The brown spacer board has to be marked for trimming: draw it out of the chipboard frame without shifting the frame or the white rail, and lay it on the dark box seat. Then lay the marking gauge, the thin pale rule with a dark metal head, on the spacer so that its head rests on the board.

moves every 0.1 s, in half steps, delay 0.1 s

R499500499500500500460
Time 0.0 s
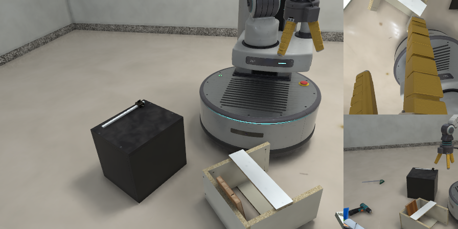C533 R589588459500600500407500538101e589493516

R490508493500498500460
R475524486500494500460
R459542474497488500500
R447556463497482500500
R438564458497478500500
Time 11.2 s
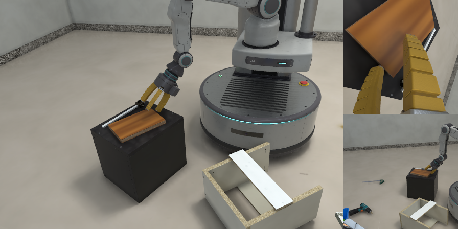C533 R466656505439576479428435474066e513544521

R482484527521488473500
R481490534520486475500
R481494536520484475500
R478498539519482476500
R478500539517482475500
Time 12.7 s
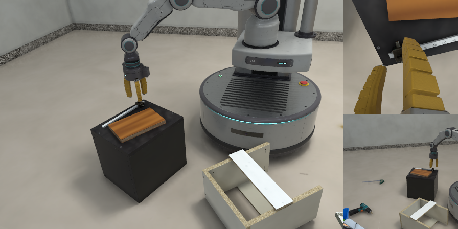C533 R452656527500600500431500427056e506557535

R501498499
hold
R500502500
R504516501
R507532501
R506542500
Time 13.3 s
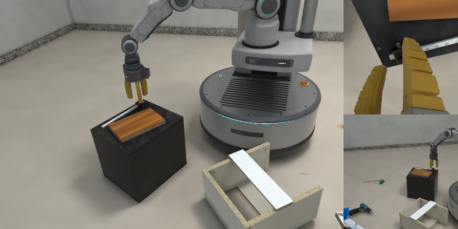C533 R453659527500600500431500427056e506558535

R503544500500500500460
R501532499500500500460
R500516500500500500460
hold
R500500500
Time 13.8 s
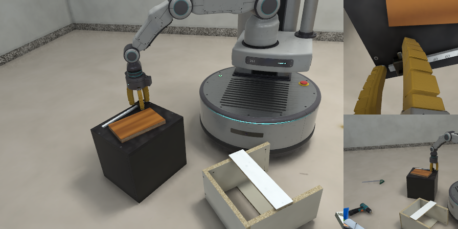C533 R453667527501600500431500427055e505565535

R500498500500500500460
R500498500500500500460
R500498500500500500490
R500500500499500501490
R499500499499500501490
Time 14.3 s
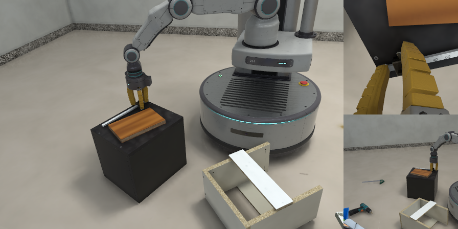C533 R453667528501600500431500427042e505565535

R499500499500500500490
R501500499500500500490
hold
hold
R500500500
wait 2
R500486500
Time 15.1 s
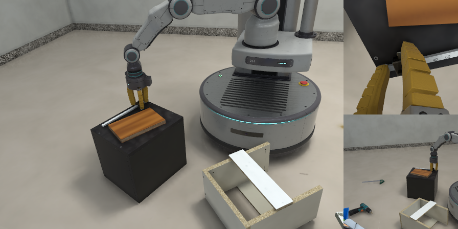C533 R453667527500600500431500427042e505565535

R500468500
R499452499
R500448500
R500456500
R500470500
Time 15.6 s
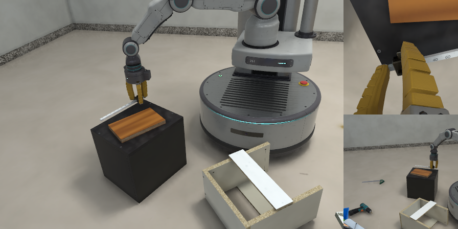C533 R453659527500600500431500427042e506557535

R501484499
hold
R500498500
hold
R501498499
R508498483500504500500
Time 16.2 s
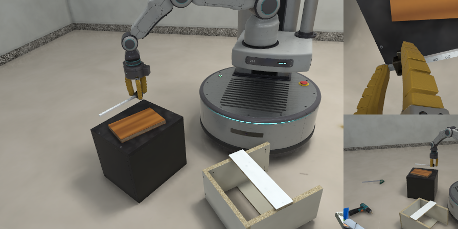C533 R453655527500600500431500427042e506554535

R512498463500508500500
R519498442500510500500
R526500426500514500500
R531500415499516501500
R532500410500516500500
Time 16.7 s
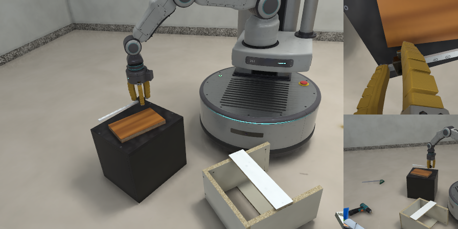C533 R458655513500600500425500434042e508553527

R529510416500516500500
R526522429500514500500
R515530460
R505530486
R501522499
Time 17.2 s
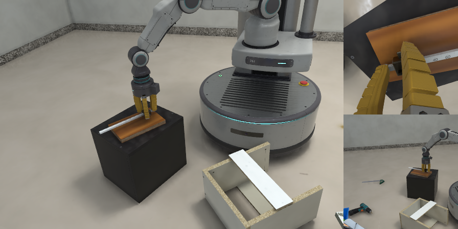C533 R464660496500600500418500443042e511555515

R500510500
R497502500
hold
hold
hold
R501500501500502500518
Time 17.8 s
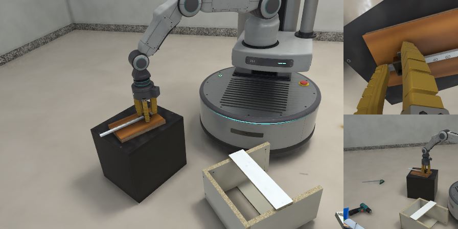C533 R464662496500600500418500443042e511558515

hold
hold
hold
hold
hold
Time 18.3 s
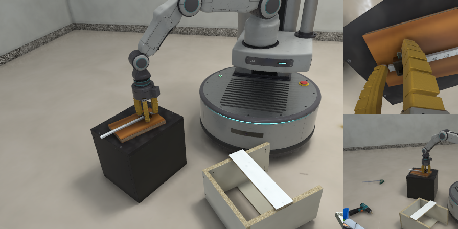C533 R464662496500600500418500443055e511558515

hold
hold
R501488499
R501466499
R504438501500500500540
R512414505500500500540
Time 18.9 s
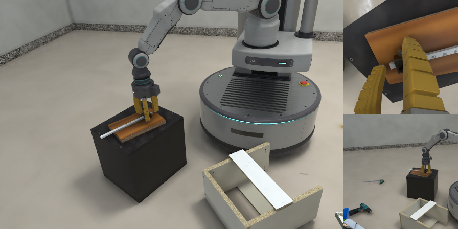C533 R464659496500600500418500443057e511555515

R523402510500500500540
R535402515500500500540
R538416515500500500540
R532436512501500499536
R520460507
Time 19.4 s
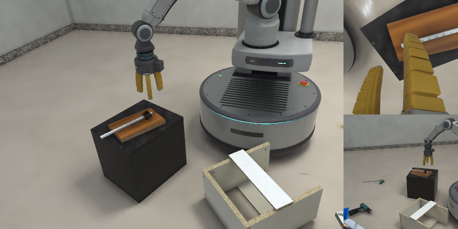C533 R471635499499600500418499443073e519532518

hold
hold
R500500500
hold
hold
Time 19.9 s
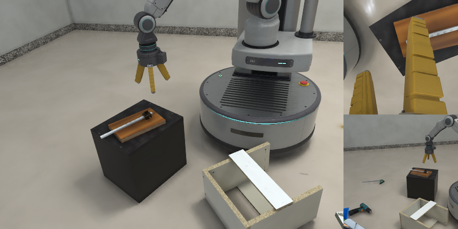C533 R474630500500600500418500443101e522527519

hold
hold
hold
hold
hold
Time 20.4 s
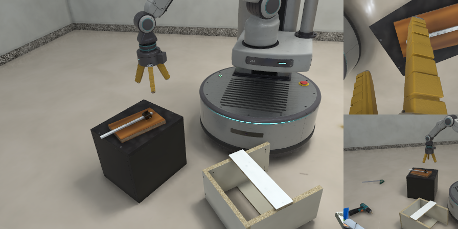C533 R474630500500600500418500443101e522527519

hold
hold
hold
hold
hold
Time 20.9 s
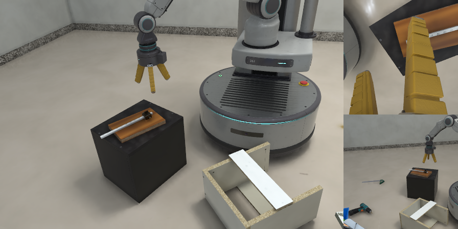C533 R474630500500600500418500443101e522527519

done
